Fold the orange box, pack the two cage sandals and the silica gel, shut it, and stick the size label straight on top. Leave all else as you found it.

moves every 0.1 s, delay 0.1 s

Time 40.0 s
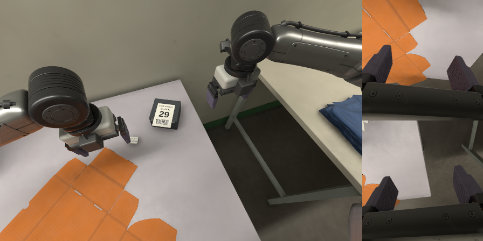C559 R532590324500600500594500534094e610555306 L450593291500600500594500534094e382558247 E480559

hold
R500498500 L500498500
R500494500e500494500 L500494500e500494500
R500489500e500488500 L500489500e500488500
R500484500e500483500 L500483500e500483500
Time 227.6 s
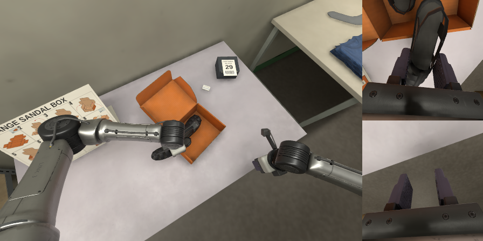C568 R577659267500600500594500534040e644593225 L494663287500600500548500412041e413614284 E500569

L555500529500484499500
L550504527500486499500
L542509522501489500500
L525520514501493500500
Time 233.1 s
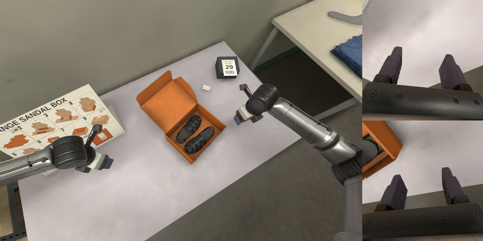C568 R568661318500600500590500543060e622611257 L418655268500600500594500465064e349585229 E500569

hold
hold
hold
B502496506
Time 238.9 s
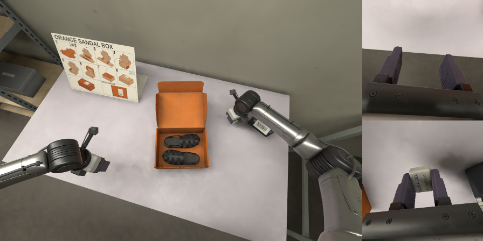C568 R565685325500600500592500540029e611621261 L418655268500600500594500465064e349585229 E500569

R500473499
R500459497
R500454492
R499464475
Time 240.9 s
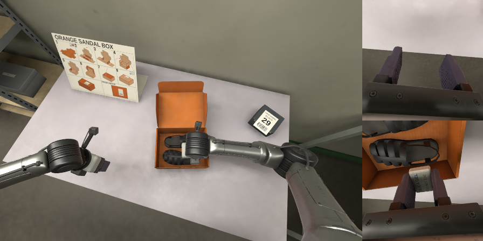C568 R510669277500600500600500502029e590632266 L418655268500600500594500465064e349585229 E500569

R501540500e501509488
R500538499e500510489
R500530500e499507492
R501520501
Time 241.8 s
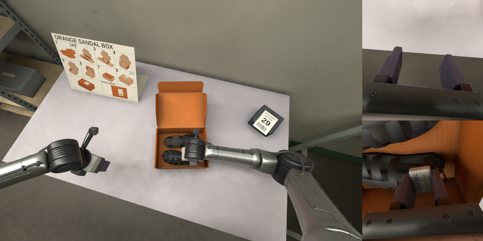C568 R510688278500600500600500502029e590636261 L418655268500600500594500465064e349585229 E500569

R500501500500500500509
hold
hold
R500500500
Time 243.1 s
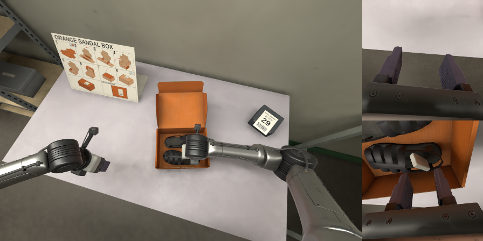C568 R510669278500600500600500502038e591630267 L418655268500600500594500465064e349585229 E500569

R512464538506500500500e511464528
R516475553508500500500e514467521
R519481559509500500500e513473513
R519481559509500500500e512477510
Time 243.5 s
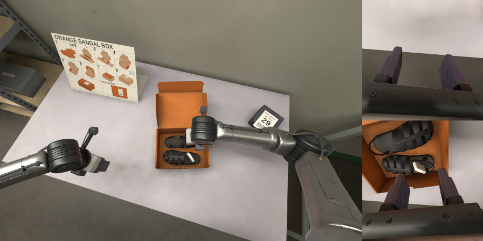C568 R516655296500600510600500502050e596617276 L418654268500600500594500465064e349585229 E500569

R519481560510500500500e510478509
R518484558510500500490e507481508
R514498550508500500500
R510514538505500500475
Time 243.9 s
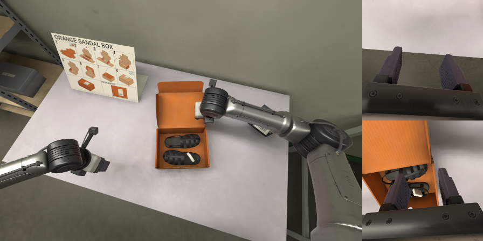C568 R524648321500597523600500502050e599609279 L418655268500600500594500465064e349585229 E500569

R504526524
R501531513
R500525506501500500500
R499515502501500500481
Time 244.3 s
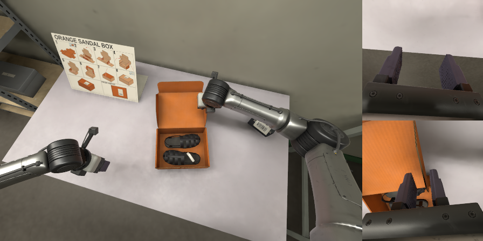C568 R526658331500597526600500502025e597613278 L418655268500600500594500465064e349585229 E500569

R499506501
hold
R500500500
R500500500500500500528
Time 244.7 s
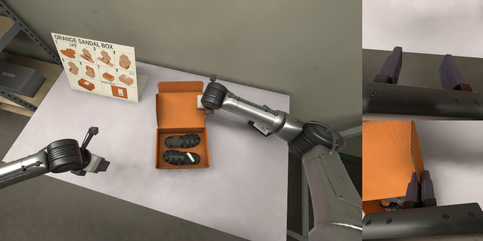C568 R526660331500596526600500502002e597613278 L418655268500600500594500465064e349585229 E500569

hold
R500500500
hold
hold
hold
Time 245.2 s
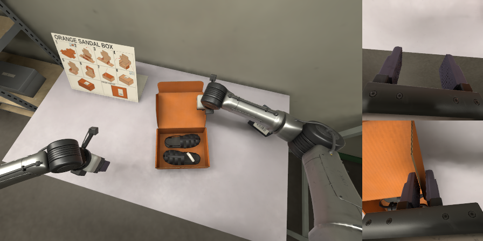C568 R526660331500596526600500502023e597613278 L418655268500600500594500465064e349585229 E500569

hold
hold
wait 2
R500488496 L507501508500505496460
R499476491501500500540 L516502518501510491460
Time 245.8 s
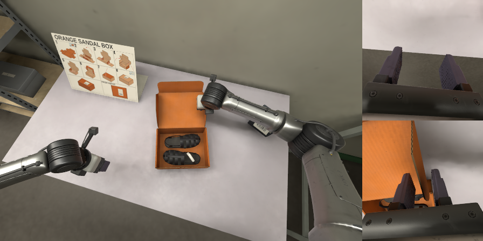C568 R526660331500597526600500502030e597613278 L418655268501600500594499465064e350586230 E500569

R496471483503500500540 L525503530502516485460
R491475472506500500540e507495499 L531504537504520481500
R484489460510500500540e504505495 L534504539506522480460
R479503451514500500540e497517490 L535503539507522479460
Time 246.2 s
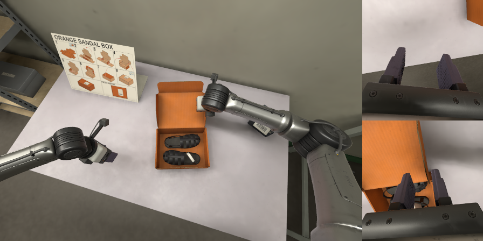C568 R523649322500594533600500502039e600612277 L429656281524597500579481442045e353591238 E500569

R475510447516500501540e490525488 L534503539509521479460
R474511447516500501540e484527489 L533504540511520480500
R475511447516500500532e478529490 L529507542511518482500
R476510447516500500500e473530489 L524510543511516483500
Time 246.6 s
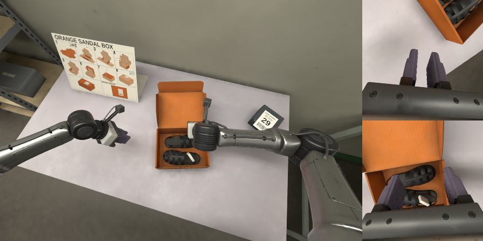C568 R513653299499584554600500501075e593623273 L444658298551586501550471418010e361599248 E500569

R475509447516500500500e468530488 L518515543510513485500
R475509448516500500500e464530487 L514519543510511488500
R478508453515500500500e465529484 L512518540509509490500
R480507458513499501500e473539462 L510516536508507491500
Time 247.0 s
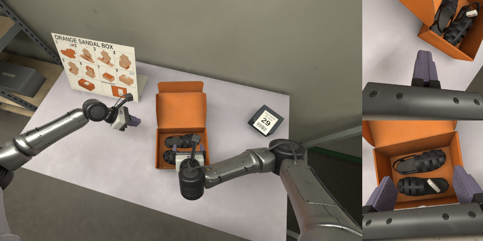C568 R504656279499571570600500501093e582633269 L450663314566575501530475408000e368607254 E500569

R481508459513500501500e480546441 L509516535508507491500
R480511453514500500500e479542435 L510519537510508490500
R480516457513500500500e483532438 L512520542511508489500
R486529476510500500500e496522444 L512519545511508489500
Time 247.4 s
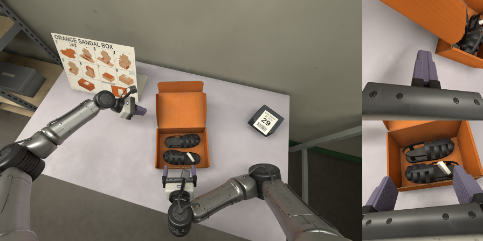C568 R495660260498556583600500502093e572650248 L455670330577564501515484402000e381617262 E500569

R493538494506500500500e506514452 L512518543511507490500
R498537504e509509462 L510515533509505492500
R500528506e508505473 L507510521506503495500
R501515504e505502487 L502505510503501498500
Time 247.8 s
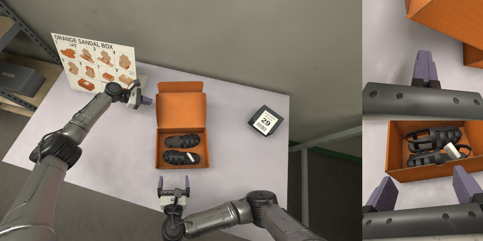C568 R490675255499547588600500501093e572657224 L460678348586551501503498400000e405623274 E500569

Re503500496
R500500502
hold
hold
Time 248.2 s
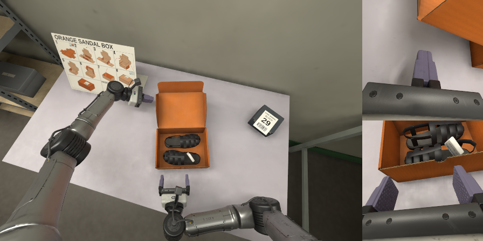C568 R491677255498547588600500502093e573657223 L460679350587550502502500400000e407623275 E500569

R501512506 L518502500
R502522512500499500500 L534502500
R503519514 L532492499
R502511511 L516479496
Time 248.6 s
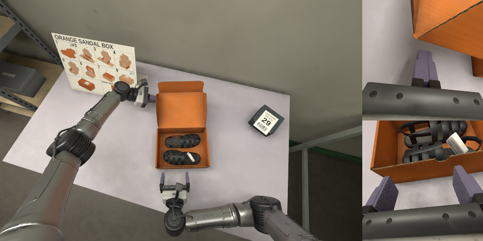C568 R491683259498547588600500503093e573657224 L471678350587550502502500400000e410625276 E500569

R498505508500500500500 L502468490
R497501505 L498462483e463490488
R500500503 L500462478e462488487
L502464474e465488486
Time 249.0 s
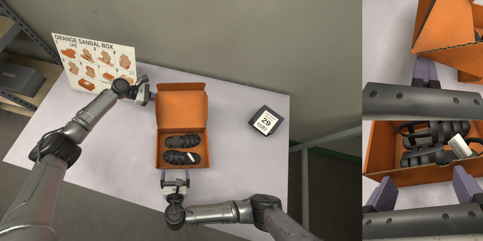C568 R491685262498547588600500503093e573657225 L471665345586551502503500400000e400622272 E500569

L502468469
L501472465
L501478462
L501482460
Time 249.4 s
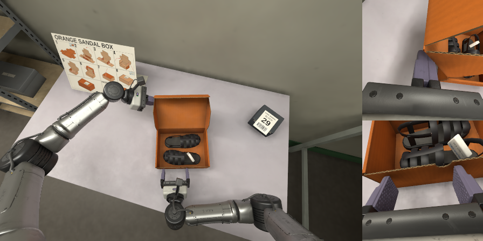C568 R491685262498547588600500503093e574657226 L472652331586550502503500400000e386618265 E500569

L501488457e475491480
L501491457500500500500
L503488459500500504500
L505484462500501507500
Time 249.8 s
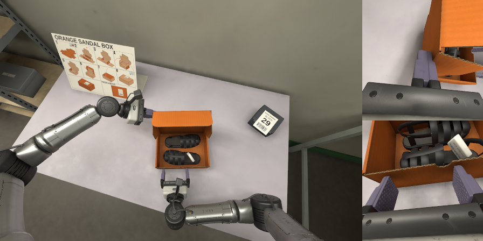C568 R491685262498547588600500503093e574657226 L472646311585552503503500400000e372612255 E500569

L505496466499501509500
L505514469499500511500
L506526476499500512500
L506530484500501512500
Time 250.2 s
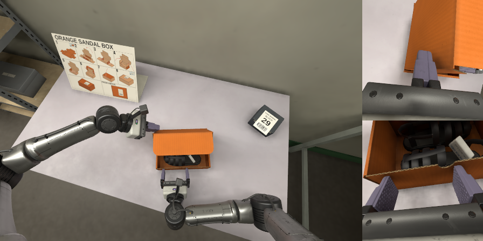C568 R491685262498547588600500503093e574657226 L475650298576565502503500400000e370610255 E500569

L505530492500501511500
R500499497 L504529498500500510500
R500496482e500502494 L503525502499500508500
R501491467e500503487 L503520504499500507500
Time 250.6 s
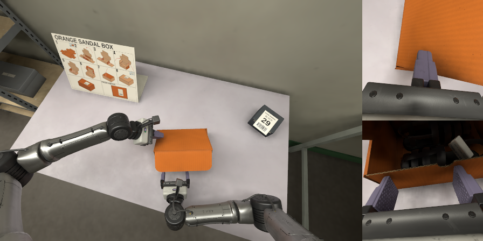C568 R491684259498547588600500503093e573657224 L477662296566575501502500400000e375614257 E500569

R501480467e500503480 L502514504500500505500
R501471476e501503474 L501510504500500503500
R500479489e500502481 L500505503500500502500
R500492497
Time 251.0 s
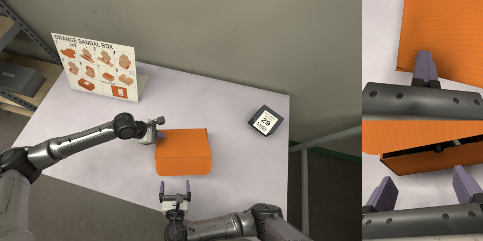C568 R492675248498547588600500503093e574658216 L477666298562579501502500400000e378616259 E500569

hold
hold
hold
R501486501e500501496 L501500496
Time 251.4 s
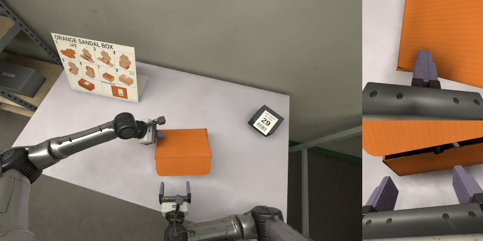C568 R491675249498547588600500503093e574658216 L477666298561579501502500400000e378616259 E500569

R501474505e500501489 L502500493
R501483514e500500495
R500500523e500499507
R500512528e501499514
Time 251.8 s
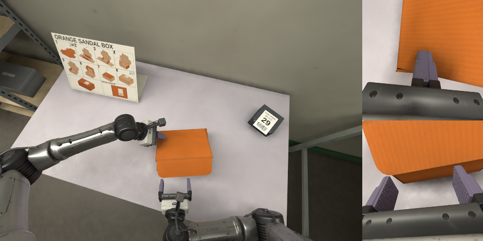C568 R492669254498547588600500503093e574658215 L478666296561579501502500400000e377616259 E500569

R500517525e502499513
R500515519e501499510 L501501499
R500509514e500499508 L501501499
R500505511
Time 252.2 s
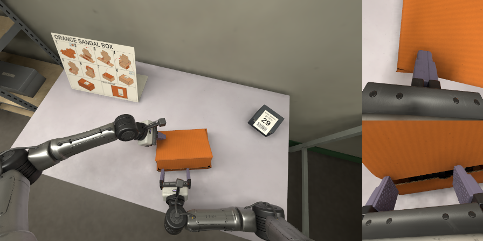C568 R492674262498547588600500503093e574658218 L478666296561579501502500400000e377616259 E500569

R500505509 L500501499
L500502498
L500503497
R500500499 L500504496
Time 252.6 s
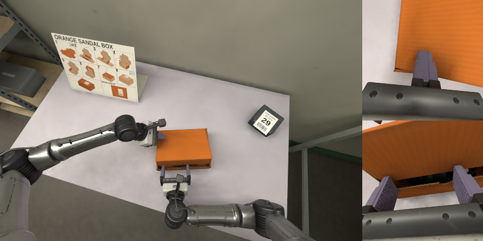C568 R492676265498547588600500503093e574658220 L478667295561579501502500400000e377616258 E500569

L500505496
L500506496
R500499498 L500506496
R500496492 L500505496
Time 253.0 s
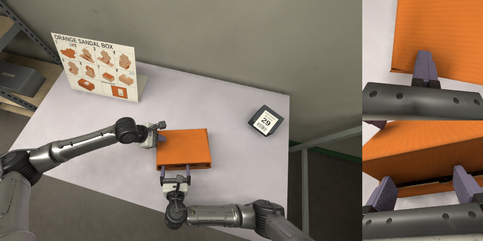C568 R492675264498547588600500503093e574658220 L478669294561579501502500400000e377617257 E500569

R500492484 L500506496
R501485475 L500507496
R501480471e498501486 L500507496
R500486480e498501492 L500507497
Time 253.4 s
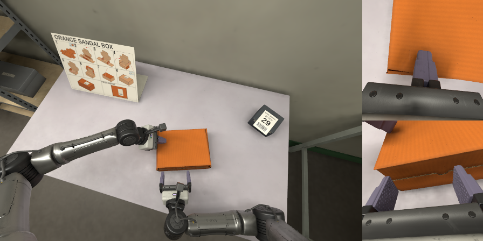C568 R492670255498547588600500503093e574658215 L478672292561579501502500400000e378618256 E500569

R500495493 L500508497
L500508498
L500508498
L500507499e501500501
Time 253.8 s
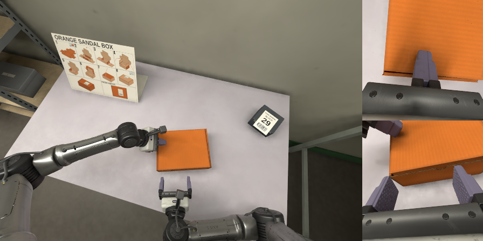C568 R492668253498547588600500503093e574658214 L478675292561579501502500400000e378620255 E500569

L500505499e501499502
hold
hold
hold
R500492497 L499496500
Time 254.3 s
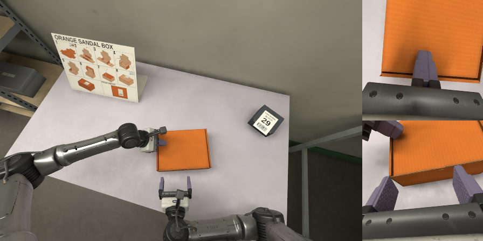C568 R492668253498547588600500503093e574658214 L478676291561579501502500400000e378619256 E500569

R502483496500500499460 L497490500500500501500
R512479500499500495460e503500489 L494481500500500502500
R525481509499501489460e511498483 L492477501500499503530
R543489519498501481500e521495482 L494479501497496504500
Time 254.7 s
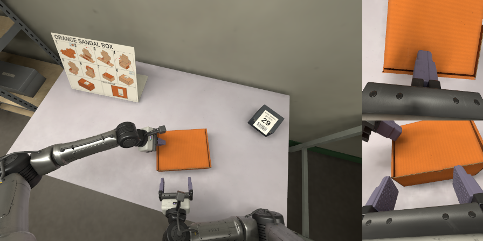C568 R495661253500548588600495503093e576658210 L476670291560580501503500400000e376616256 E500569

R555497527498502476500e529492490 L495485501494492506500
R560500531497502473460e532491493 L496490502492488508500
R561500532496502473460e532489500 L496493504491485510500
R560500531495502473463e531488500 L496495503491484510500
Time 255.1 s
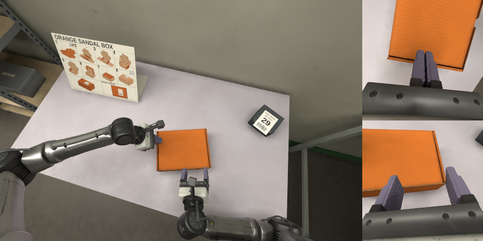C568 R515660263517548586594465502067e585656207 L474665292553585502514493401005e375614258 E500569

R560499532495502473500e532486507 L497496503491484510500
R560500531494502474500e534484516 L496495503492483510500
R560500532494502474500e532484513 L496495503493483510500
R560499532493502474500e528484507 L496495503493483510500
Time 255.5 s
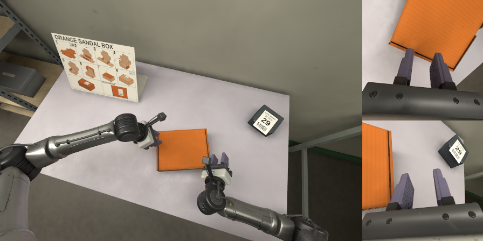C568 R544660278539544581570428505030e603648211 L472662293537593502542484411030e379614262 E500569

R559499530492503475500e528481511 L495495502493483511500
R559499530492503475500e529478517 L495495503495482511500
R558500531492503475500e527477517 L496494504496482510500
R553506528494504476500e520481514 L496495503496482510500
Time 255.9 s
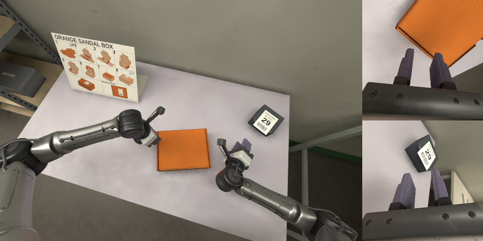C568 R570659291557534575538408512030e615639217 L470660294522597501567486427030e383614266 E500569

R544516524497503479500e512488511 L496495502496482510500
R530534519503502483500e498502506 L495495502497482510500
R517548513508501487500e484513503 L496494502498482510500
R506547507509500491500e479516503 L496495502499485509500
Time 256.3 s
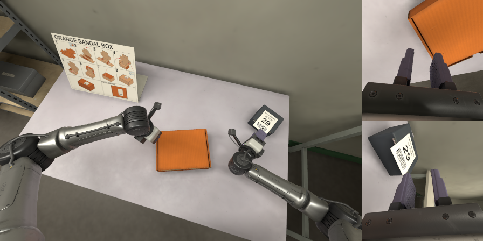C568 R587669301568516571511401512030e615638220 L468658296508600500585493448030e387614270 E500569

R502536504507500493500e482513504 L497497502499490506500
R501520502504500497500 L499499501500495503500
hold
hold
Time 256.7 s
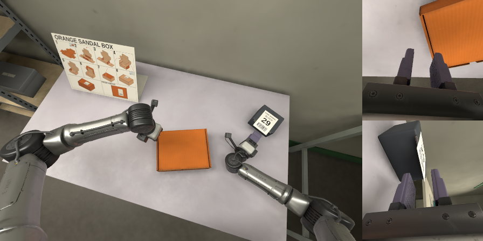C568 R589682303569503572502400502030e610642221 L467656296500600500592500460030e389614271 E500569

L500500500500500500500
R500500501
R504500505
R509500509500500500490
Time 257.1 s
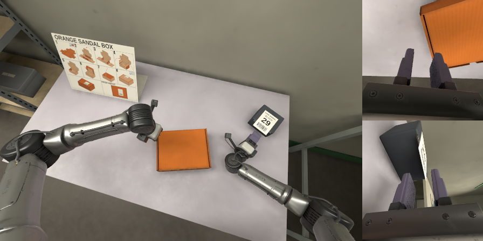C568 R589682303569504572503400503030e611642222 L467656296500600500592500460030e389614271 E500569

R514500513
R516500516
R514500514
R510500511500499500500
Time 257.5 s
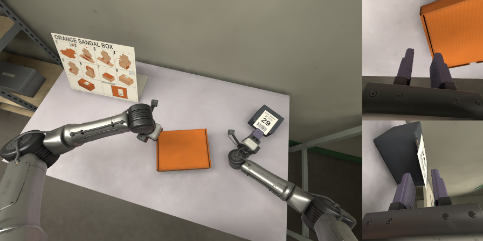C568 R595682309569504572502400503024e612640224 L467656296500600500592500460030e389614271 E500569

R507500507
R505500505
hold
hold
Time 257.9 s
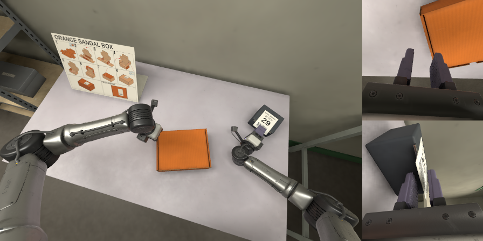C568 R597682312568504573503400503020e612639225 L467656296500600500592500460030e389614271 E500569

R499500500500500500480
hold
R500500500
hold
hold
